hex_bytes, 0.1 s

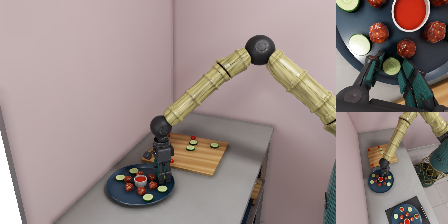R -31 831 1208, 1 100 0, -34 0 94, 42. Base. Camera 1659, 0 41 91, 100 1 0

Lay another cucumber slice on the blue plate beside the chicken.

800800800800800800881800800800
